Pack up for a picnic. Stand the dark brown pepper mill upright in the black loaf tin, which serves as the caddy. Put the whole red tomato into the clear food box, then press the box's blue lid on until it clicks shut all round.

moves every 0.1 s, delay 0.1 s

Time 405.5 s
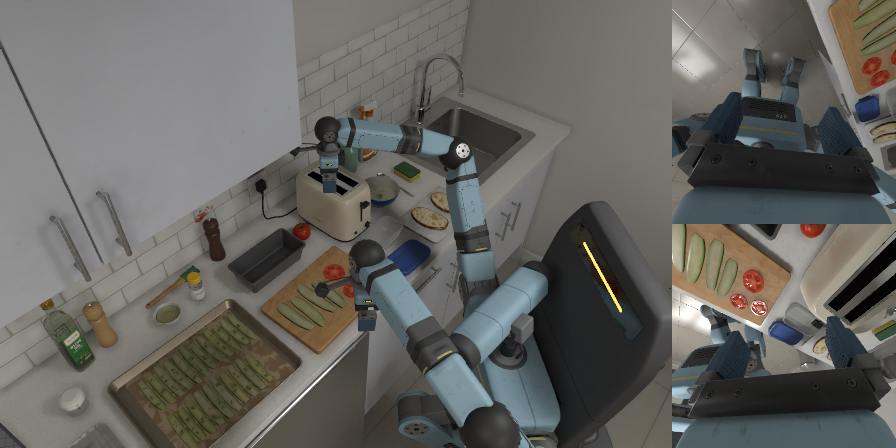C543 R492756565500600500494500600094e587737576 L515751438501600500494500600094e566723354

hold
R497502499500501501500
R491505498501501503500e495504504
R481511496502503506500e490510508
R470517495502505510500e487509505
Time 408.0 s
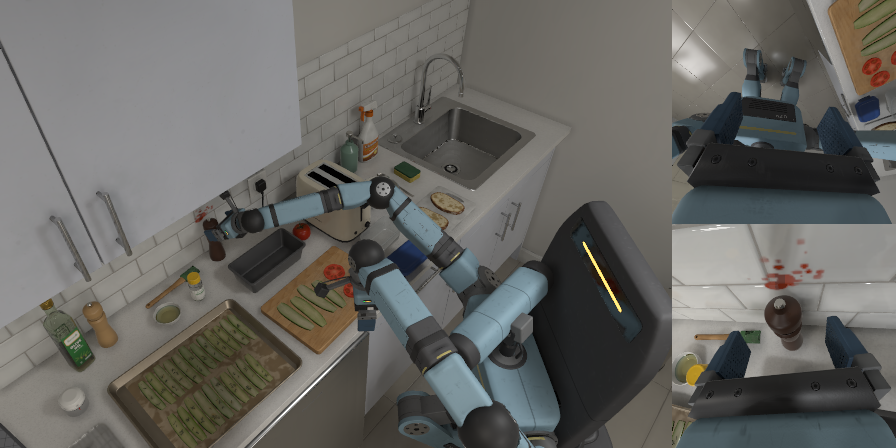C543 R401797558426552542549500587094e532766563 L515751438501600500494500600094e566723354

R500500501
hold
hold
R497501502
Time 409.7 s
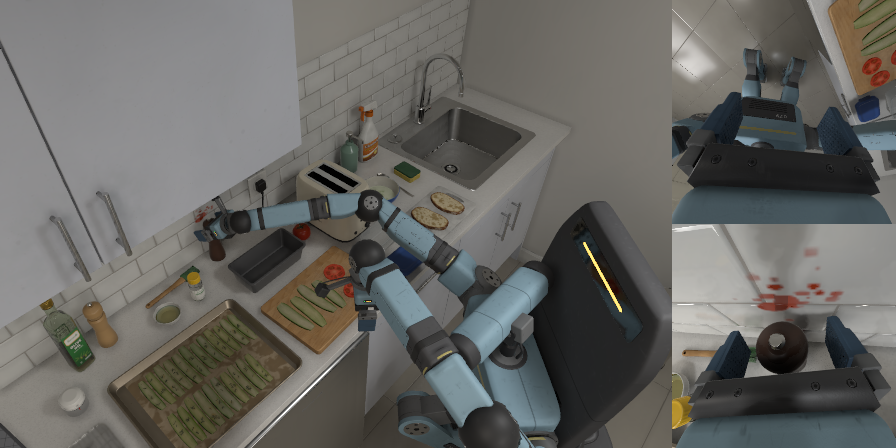C543 R389804564425552542549500587094e523775558 L515751438501600500494500600094e566723354

R500500500500500500460
R500500500500500500460
R500500500500500500460
R500500500500500500460
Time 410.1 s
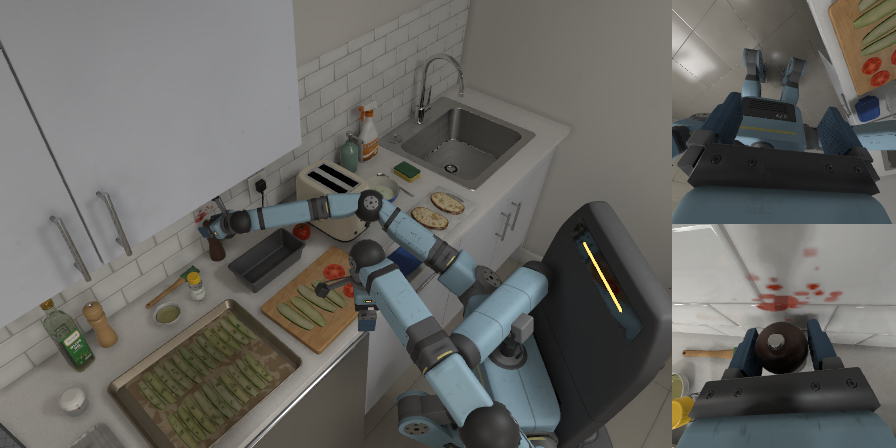C543 R389804565425552542549500587051e523775558 L515751438501600500494500600094e566723354

R500499500500500500490
R501491499500500500490
R502480499500500500490e502497501
R505467497e504493501
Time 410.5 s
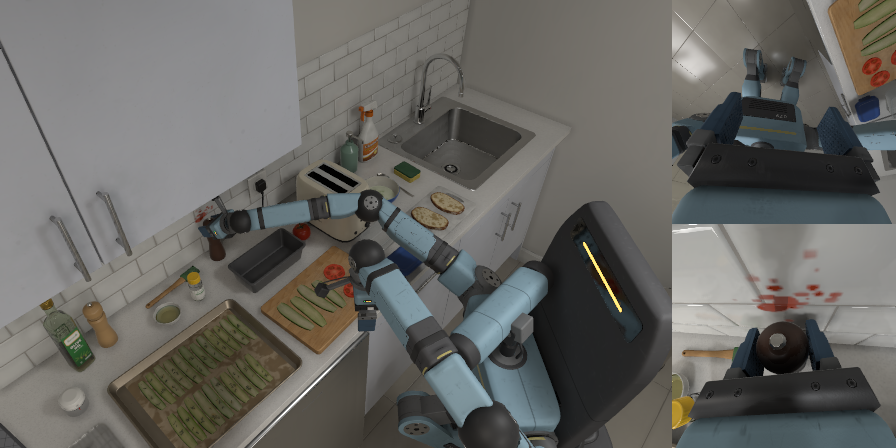C543 R389803565425552542549500587051e523774558 L515751438501600500494500600094e566723354

R509460496e507488501
R516462493e513483506
R523470491
R532480490
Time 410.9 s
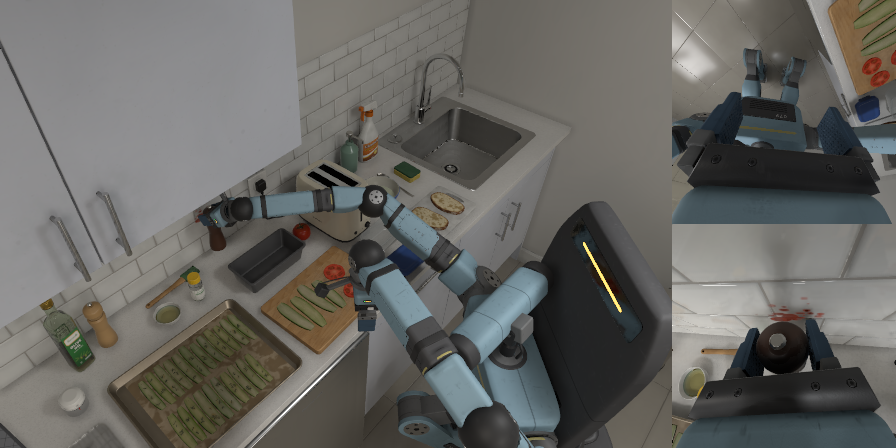C543 R394788563425552542549500587051e527770559 L515751438501600500494500600094e566723354

R539489489
R544496487
R547499485
R549500485
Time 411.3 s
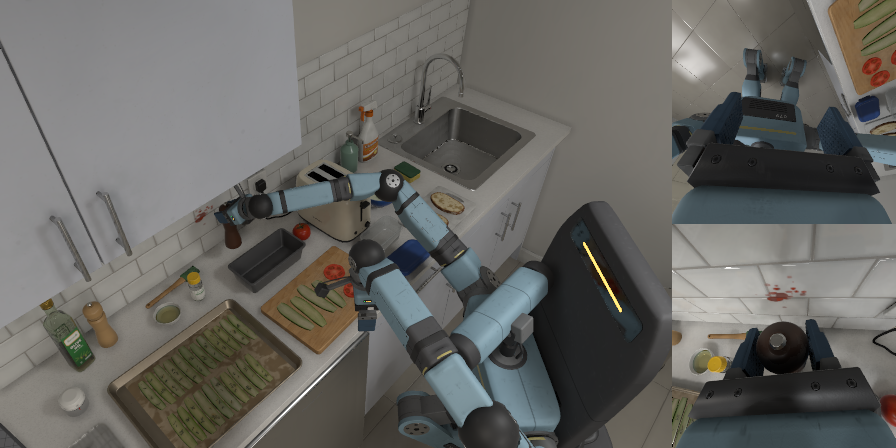C543 R410782557425551542549500587051e540761569 L515751438501600500494500600094e566723354

R548500485
R544504486
R537507488
R522505494
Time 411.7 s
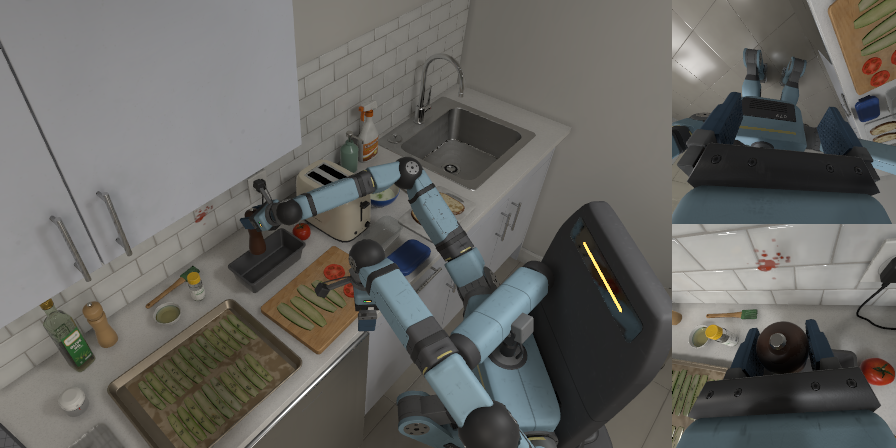C543 R431783551425551542549500587051e554758579 L515751438501600500494500600094e566723354

hold
hold
R499501499
R500501499
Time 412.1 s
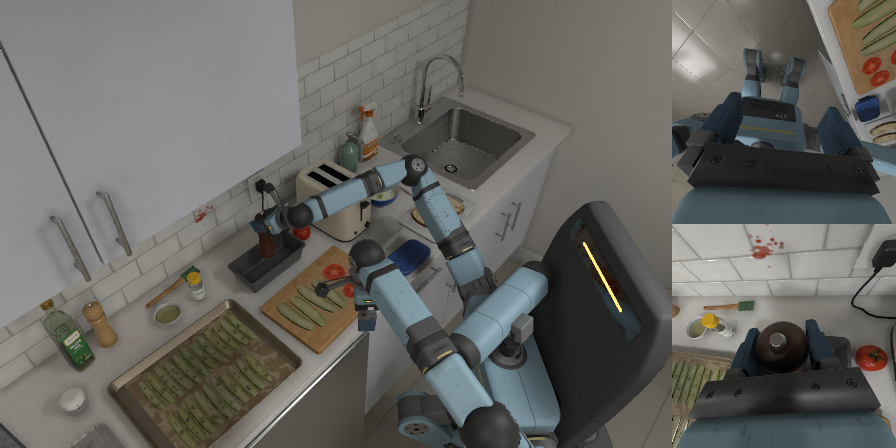C543 R436784549425552542549500587051e557758581 L515751438501600500494500600094e566723354

R501505500
R500512500e497507503
R499523499
R500531499
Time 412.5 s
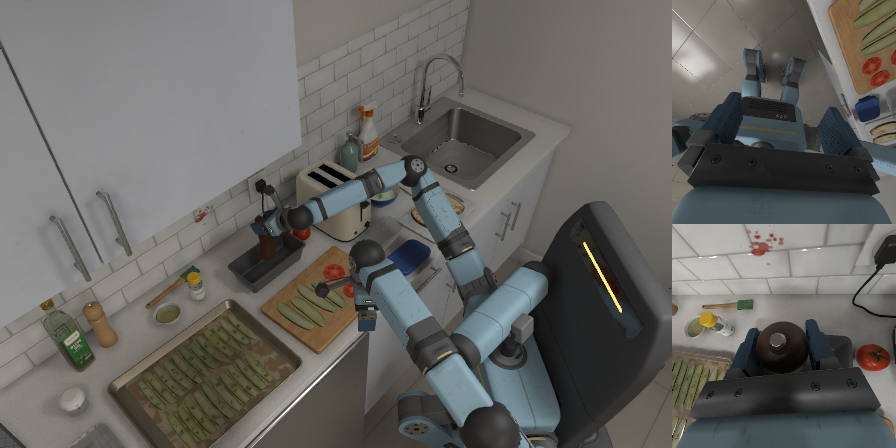C543 R436787549425552542549500587051e556759582 L515751438501600500494500600094e566723354

R500532500501500500500
R500530500
R500522499
R500513499
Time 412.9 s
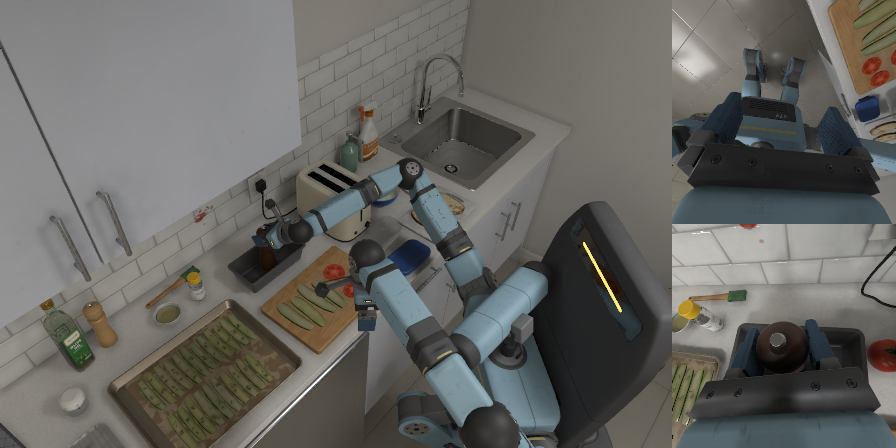C543 R436800549425551542549499587051e554763583 L515751438501600500494500600094e566724354

hold
R501502500
hold
R500502500
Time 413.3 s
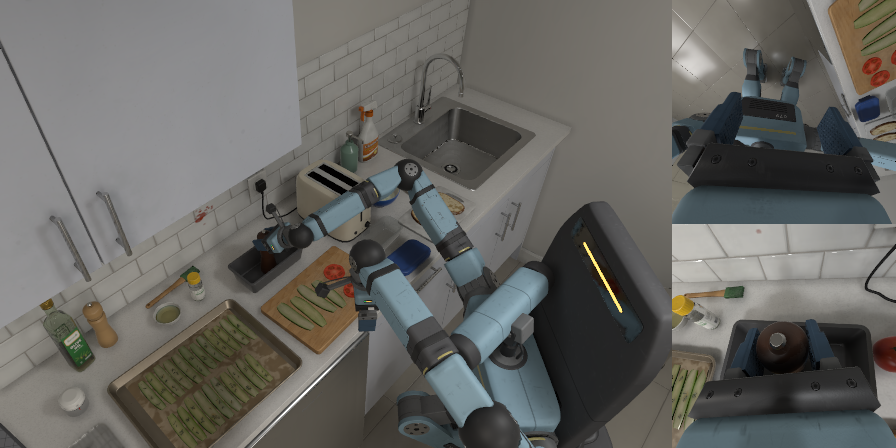C543 R436803549425551543549500587051e554764583 L515751438501600500494500600094e566723354

R500502500500500500527
hold
hold
hold
R501499499499500499500
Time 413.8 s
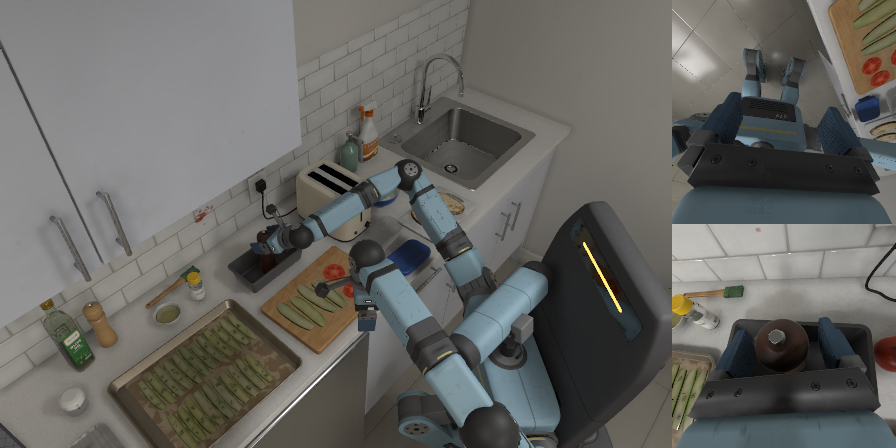C543 R436804549425551543549499587078e554764583 L515751438501600500494500600094e566724354

R506496496498501497500
R513492493497501496500
R524486487494502492500
R532481483492503488500
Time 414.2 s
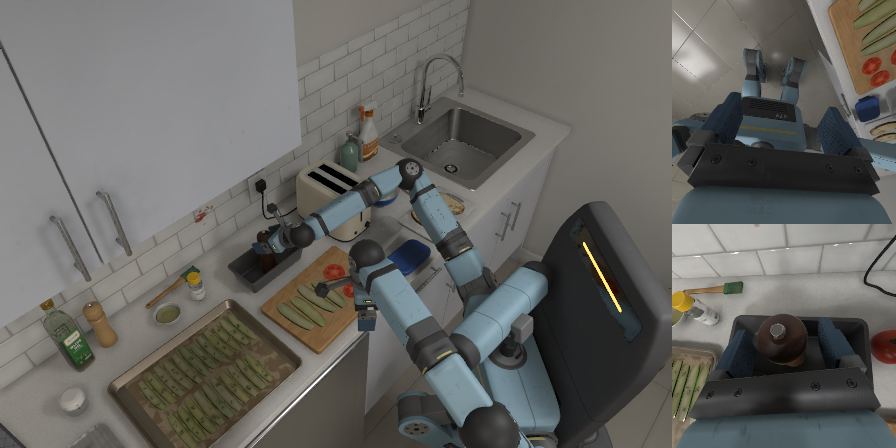C543 R439802547427555542550500587078e555763583 L515751438501600500494500600094e566724354

R534479485490503486500
R532481493490503486500e513496506
R526485508490503486500e513503510
R520490522489504485500
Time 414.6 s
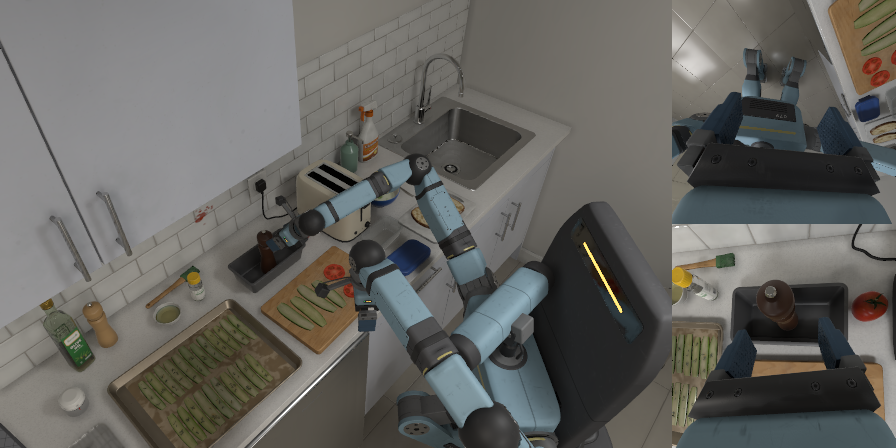C543 R453794542441573536554502584078e561759585 L515751438501600500494500600094e566723354

R514494535489504485500
R509499544490503486500
R507506546490503486500
R506513545490503486500
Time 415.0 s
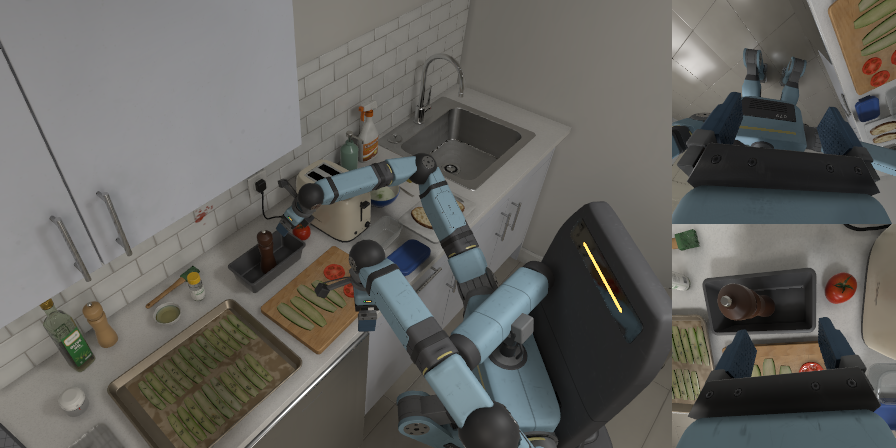C543 R460791556461588525558503581078e566764590 L515751438501600500494500600094e566723354

R506520543490504486500
R506525542490504486500e497518509
R506528540490503486500e496519508
R506530537491503487500
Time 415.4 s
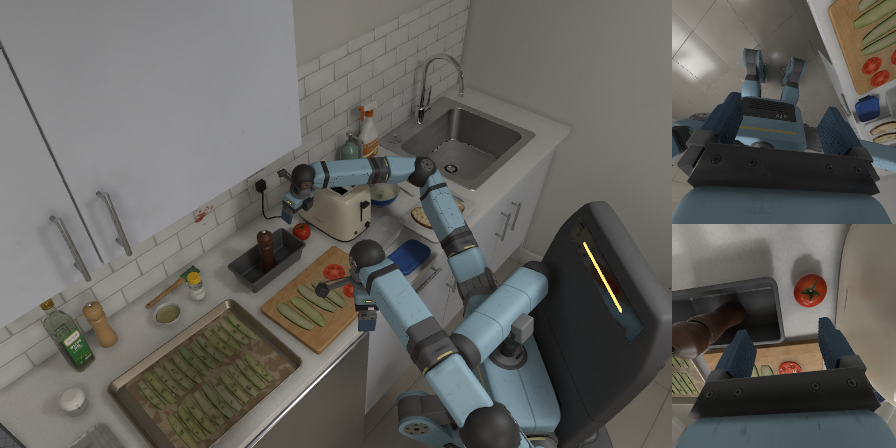C543 R463799575482598512563502578078e566771595 L515751438501600500494500600094e566723354

R504532525493503489500
R503532512495502492500
R501520504
R500507501499500499500
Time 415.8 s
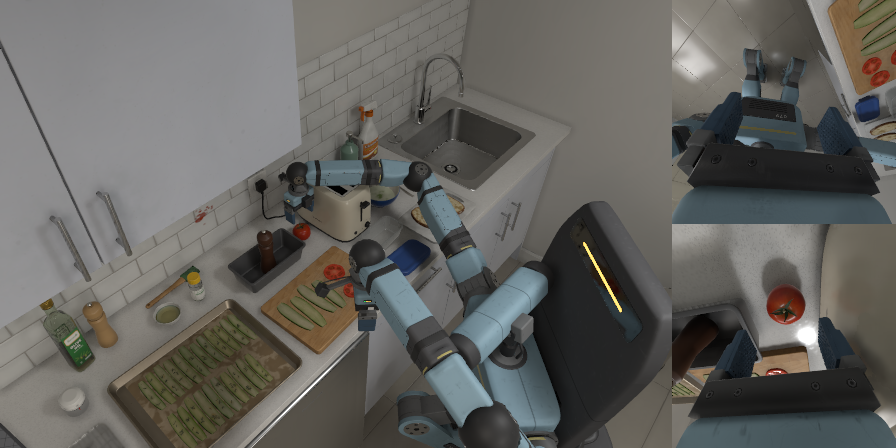C543 R465813586499600500566500575078e564777597 L515751438501600500494500600094e566723354

R500500499500500500500
hold
hold
Re501489496
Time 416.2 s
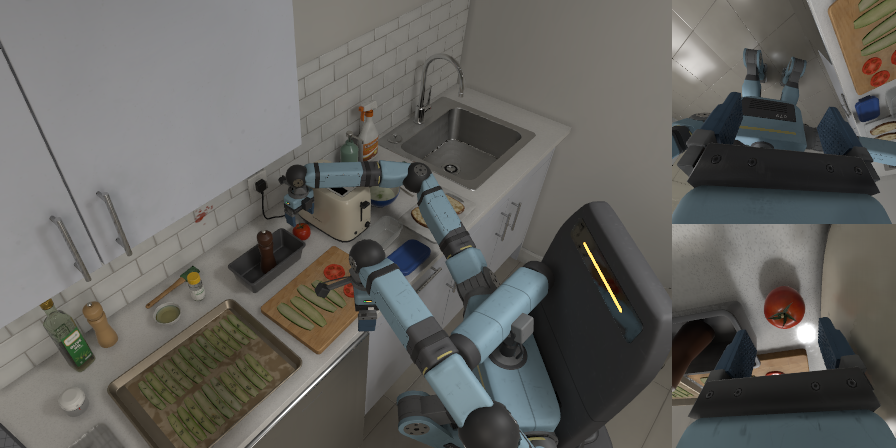C543 R465815586500600500566500575078e564777597 L515751438501600500494500600094e566723354

Re502477490
Re502472487
Re501471485
Re500470482
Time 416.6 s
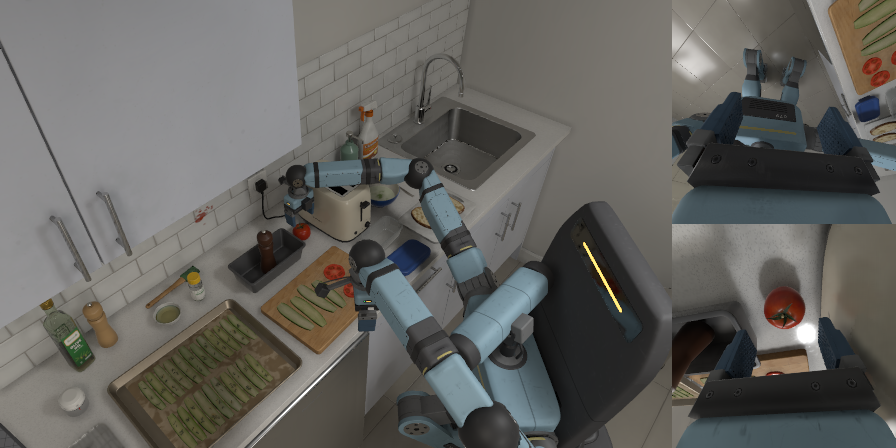C543 R465815586500600500566500575078e565769593 L515751438501600500494500600094e566723354

Re498470480
Re497470477
Re495472475
Re494474473
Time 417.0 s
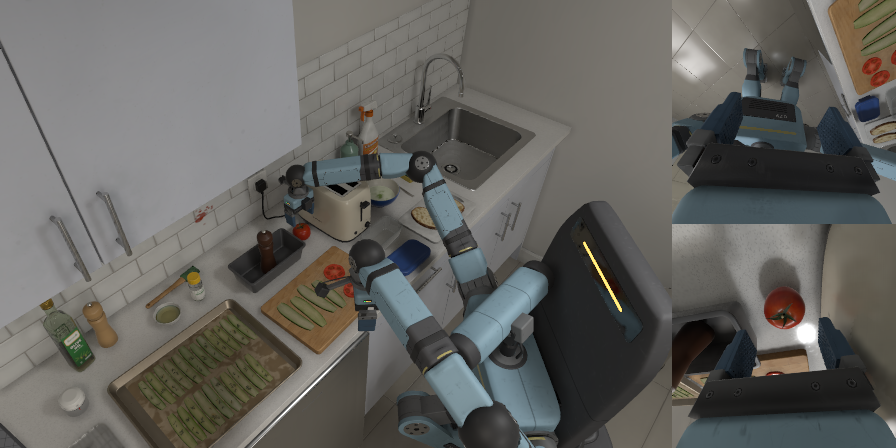C543 R465815587500600500566500575078e564756584 L515751438501600500494500600094e566723354

Re492474472
Re491476470
Re490479470
hold
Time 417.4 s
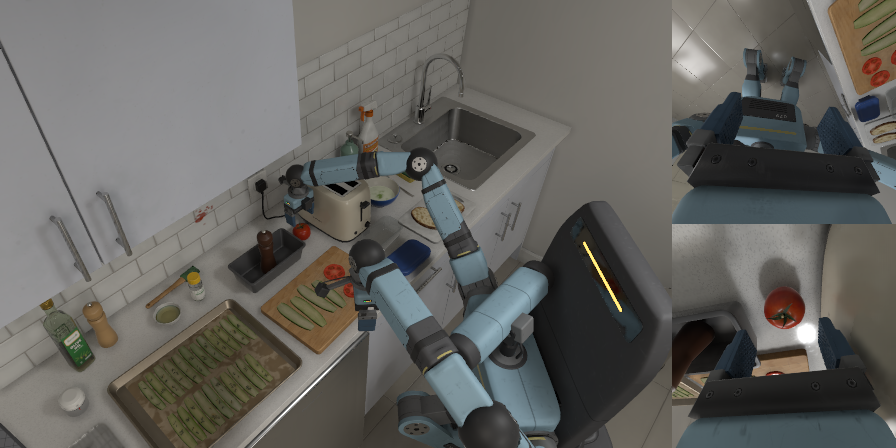C543 R465815587500600500566500575078e561745572 L515751438501600500494500600094e566723354

Re497496493
hold
hold
R500500500
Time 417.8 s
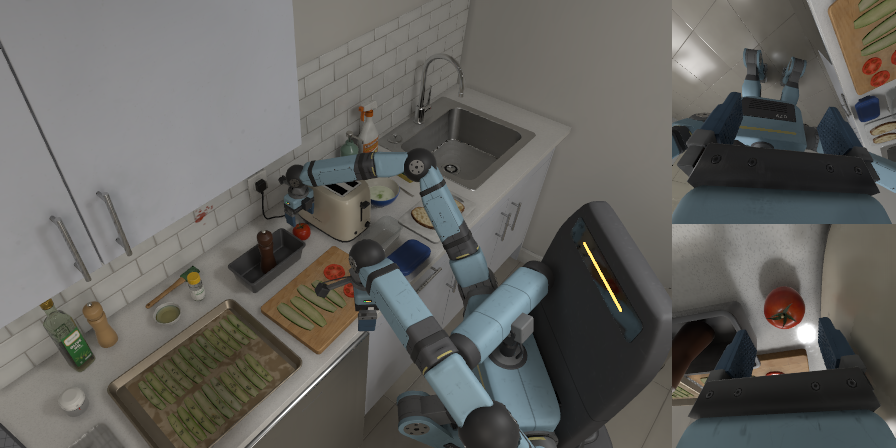C543 R465815587500600500566500575078e559742567 L515751438501600500494500600094e566723354

R500506500e501505507
R500514500e502511515
R501523500e502517521
R501528500e502521524
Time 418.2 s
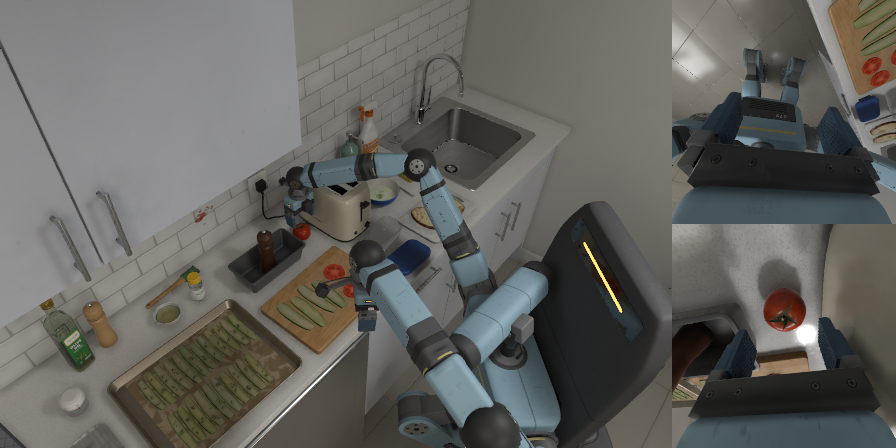C543 R465817587500600500566500575078e560744570 L515751438501600500494500600094e566723354

R501529500e502524525
R501528500e502525524
R500523500e501523520
R500517500e501518515
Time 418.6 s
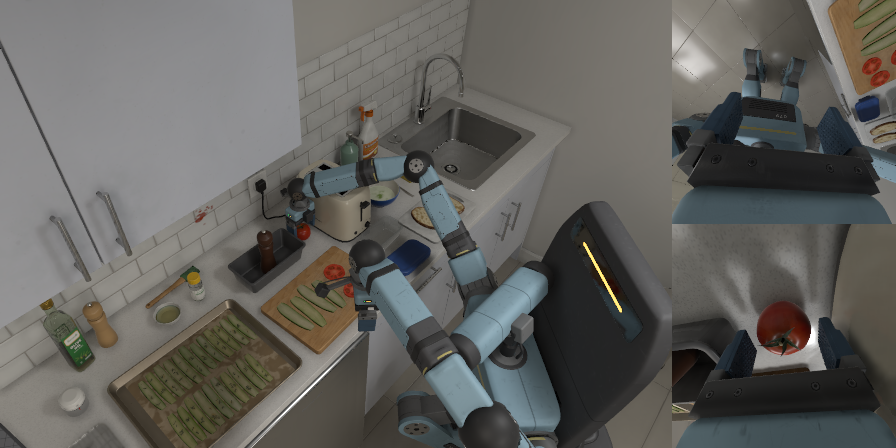C543 R465830586500600500566500575078e561754580 L515751438501600500494500600094e566723354

R500509500e501510508
hold
hold
hold
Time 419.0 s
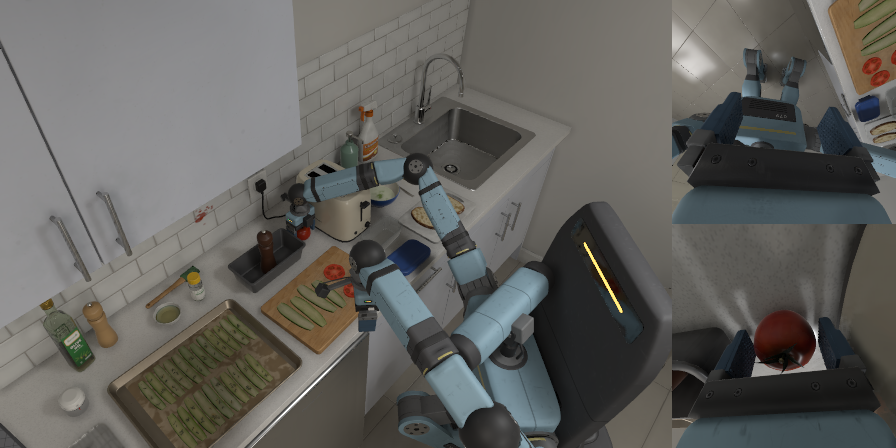C543 R465834586499600500566500575078e561759584 L515751438501600500494500600094e566723354

Re498496496
Re495488488
Re493482481
Re491480477
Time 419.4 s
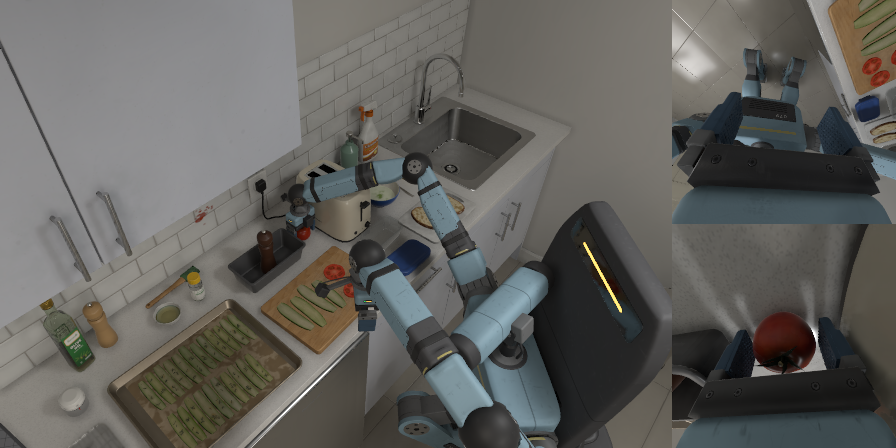C543 R465835587500600500566500575078e560757582 L515751438501600500494500600094e566723354

Re492483479
hold
hold
hold
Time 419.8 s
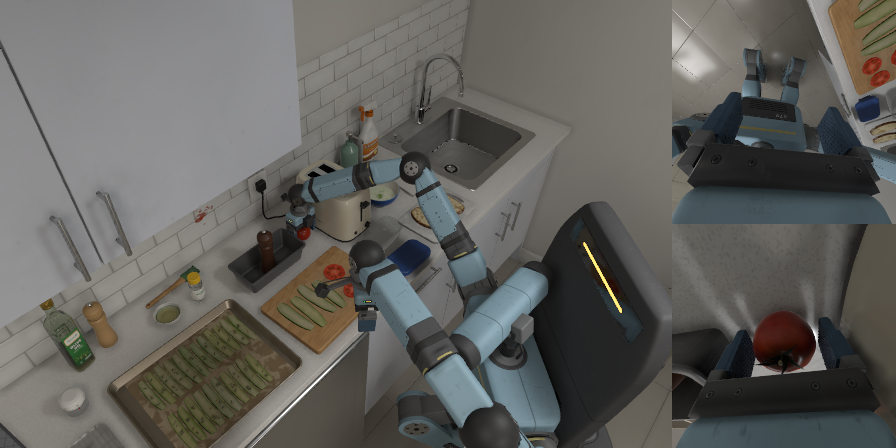C543 R465834586500600500566500575078e557750575 L515751438501600500494500600094e566723354

hold
R500500500500500500496
R500500500
hold
R500500500500500500496
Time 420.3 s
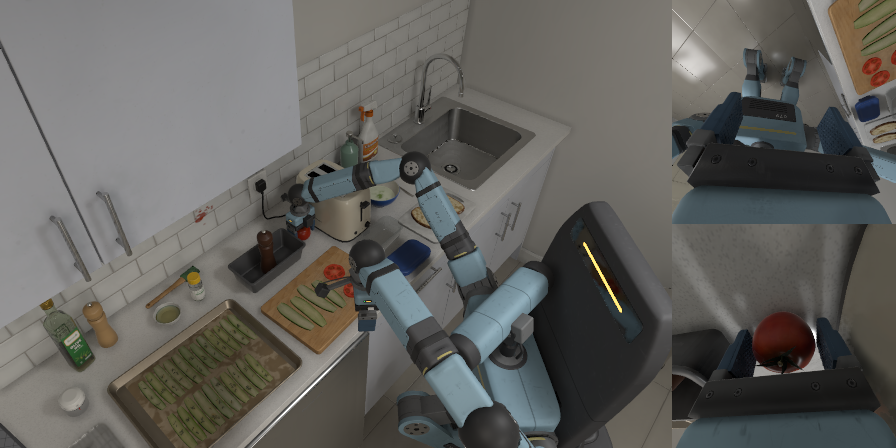C543 R465834587500600500566500575074e557750575 L515751438501600500494500600094e566723354

hold
R500500500500500500496
hold
R500500500500500500496
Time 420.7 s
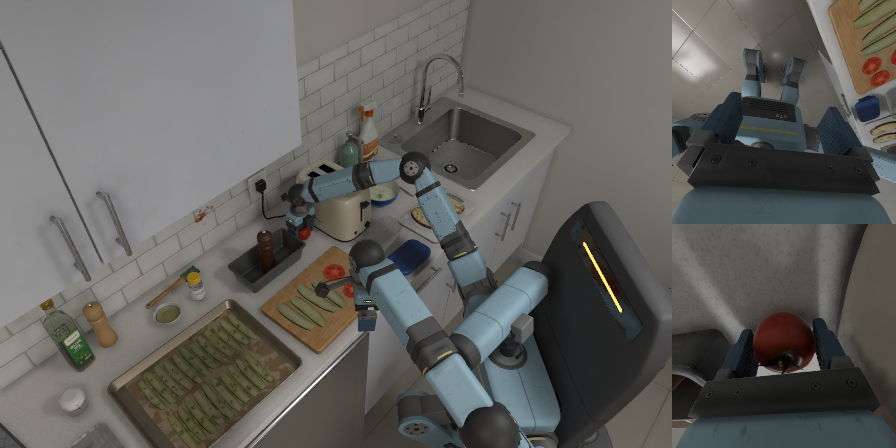C543 R465834587500600500566500575066e557750575 L515751438501600500494500600094e566723354

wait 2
R500500500500500500496
R500500500500500500496
R500500500500500500505
R501491500e504499503
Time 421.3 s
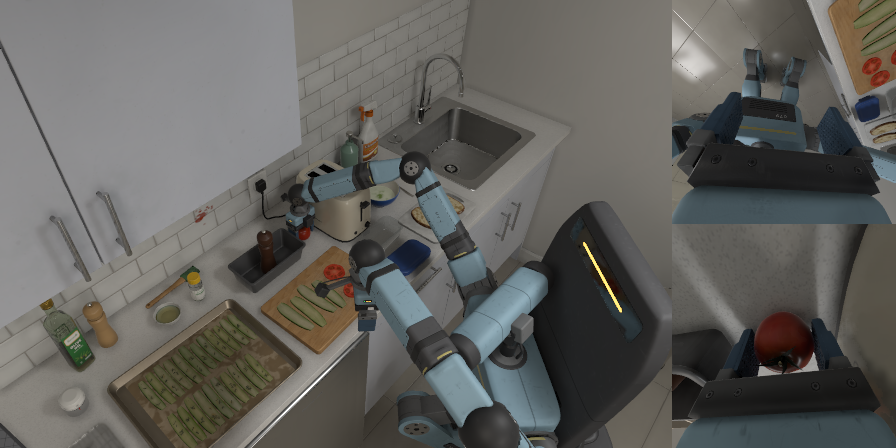C543 R465834587500600500566500575063e557750575 L515751438501600500494500600094e566723354

R501478500501500501500e512500509
R505468495502500502505e520500514
R511465489502500502500e526499515
R518470480502500502500e530501517
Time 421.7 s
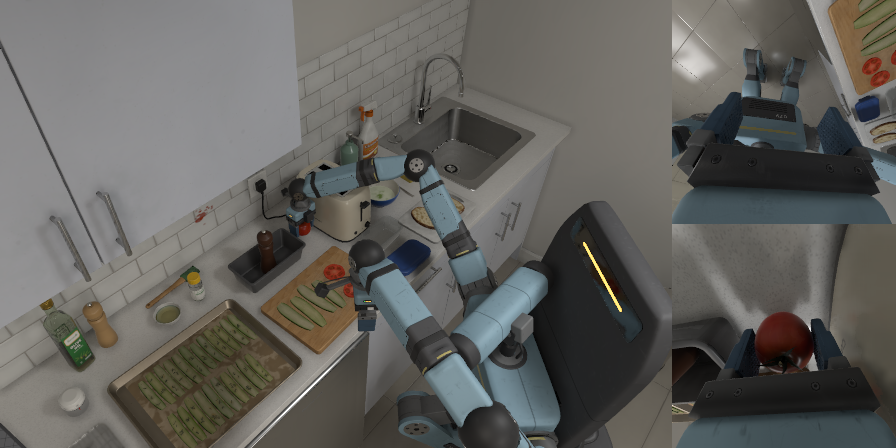C543 R466826586498600501566500575062e562750578 L515751438501600500494500600094e566723354

R526478471502500502500e532499515
R531483466
R533484464501500501500
R535486466501500501500
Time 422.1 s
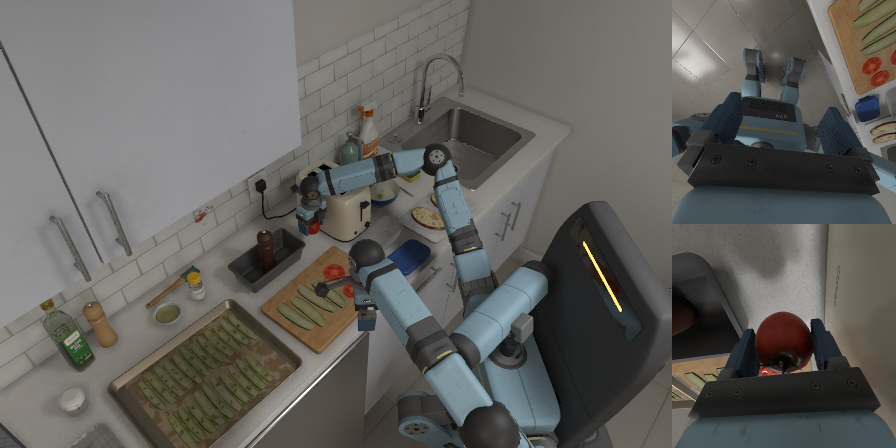C543 R477816574495600504566500575061e576749584 L515751438501600500494500600094e566723354

R538489472e533497507
R541492480501500500500e535507515
R543495488501500501500e539508514
R546497496e544508512
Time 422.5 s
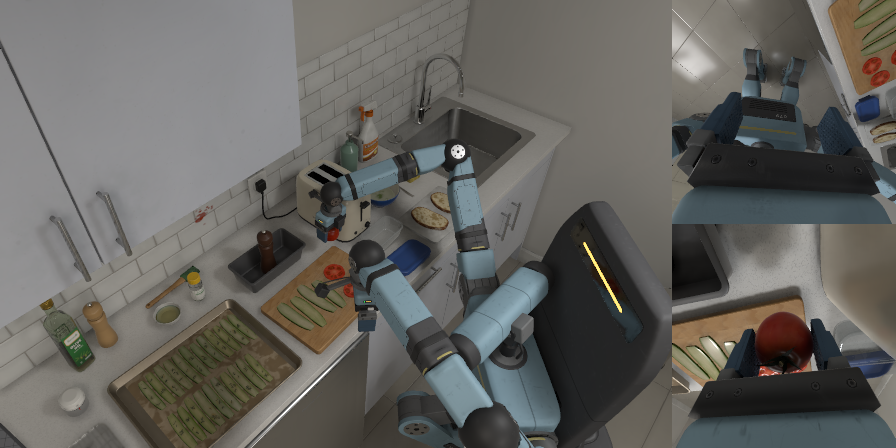C543 R493810562493600506566500575061e591747587 L515751438501600500494500600094e566723354

R550499502500500500500e548510511
R550502508501500500500e551513510
R548503514e551514506
R543505522501500500500e550514503
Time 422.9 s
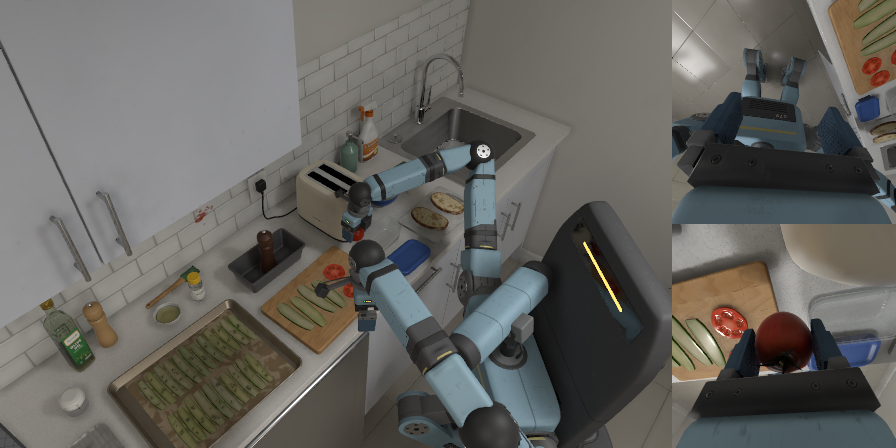C543 R514810562491599508566500575061e612752592 L515751438501600500494500600094e566723354

R539506530e548514500
R533510532501501500500e542512497
R527516530e534509495
R517514521
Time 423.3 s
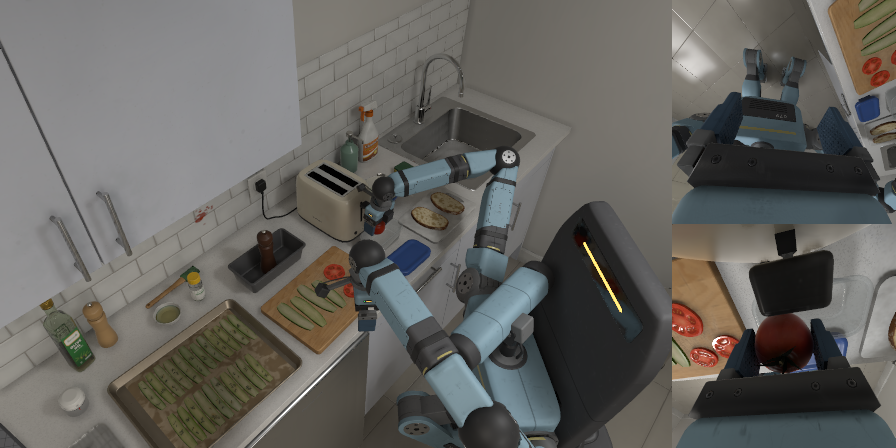C543 R531813574489599509566501575061e633759593 L515751438501600500494500600094e566723354

R507506509500500500500
hold
hold
R500501501
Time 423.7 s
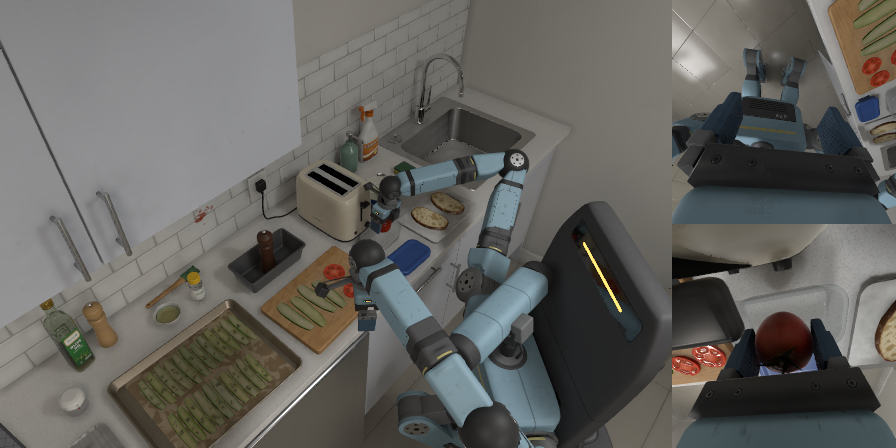C543 R536817579489599509566500575061e639760592 L515751438501600500494500600094e566724354

R500509501
R500518500
R501528500
R501533500501500500500
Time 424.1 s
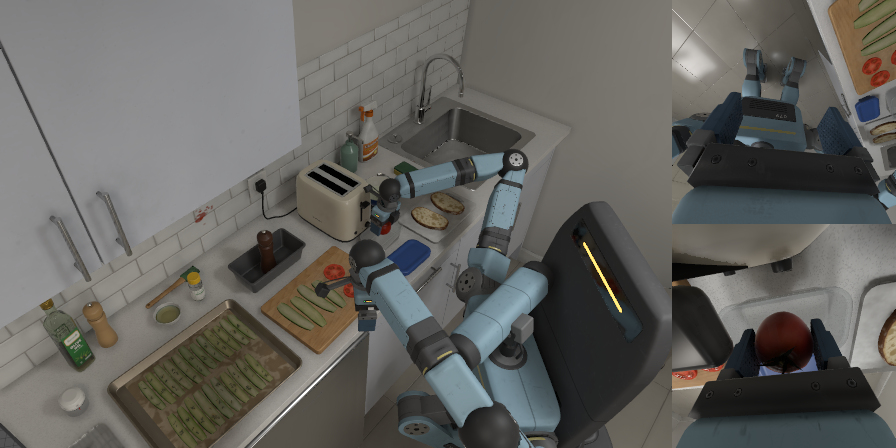C543 R536821579489599509566500575061e638761592 L515751438501600500494500600094e566724354

R500528500
R500518500
R501508500
hold
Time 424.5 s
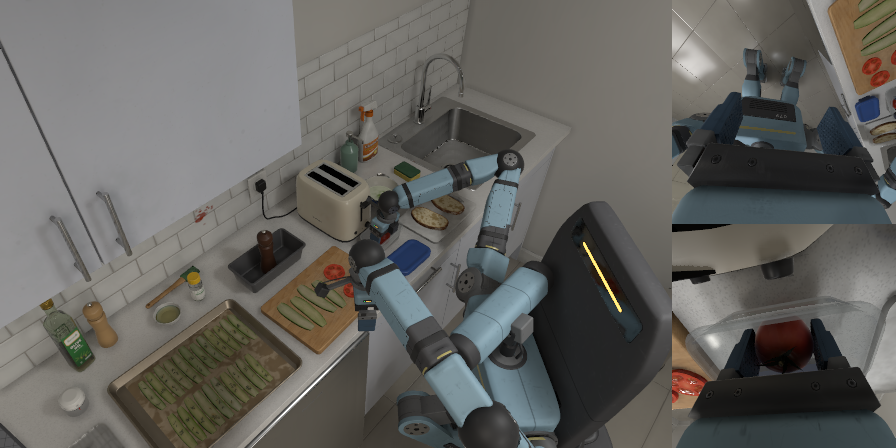C543 R536833580490599510566500575061e636762594 L515751438501600500494500600094e566724354

hold
hold
R500500500500500500517
hold
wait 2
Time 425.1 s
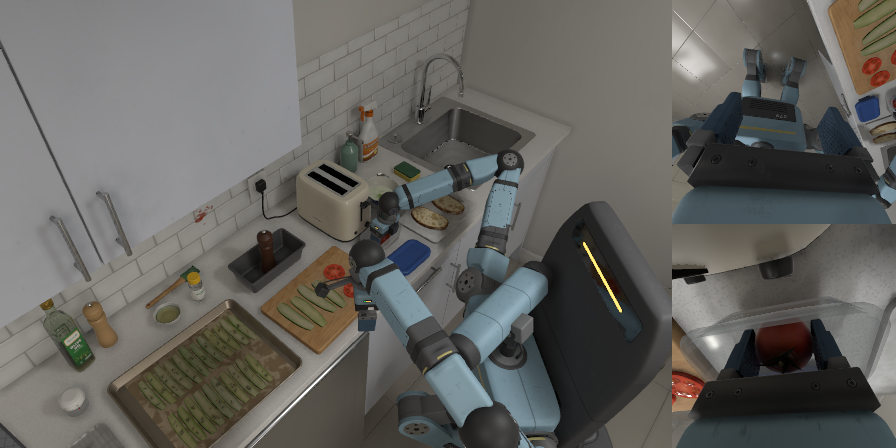C543 R536833580489599510566500575066e636763594 L515751438501600500494500600094e566724354

hold
hold
R501492499
R502479498
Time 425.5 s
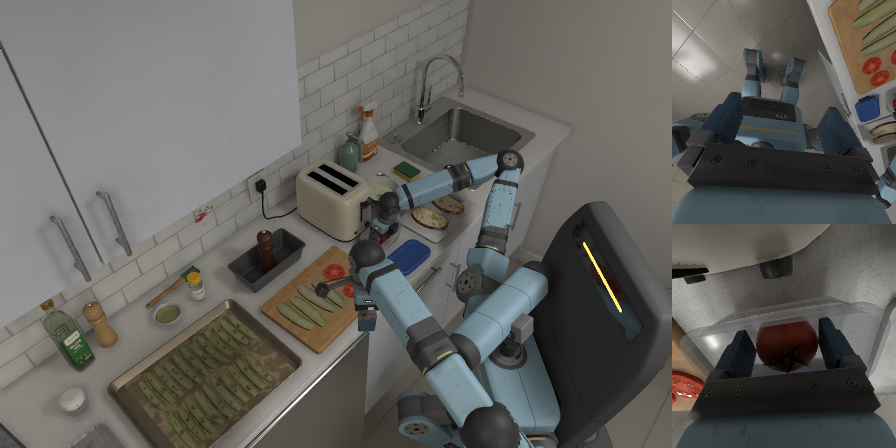C543 R536833579489599510566500575078e636763594 L515751438501600500494500600094e566724354

R504471493499500499500
R507470484
R509479472497500499460
R511493459495500498460
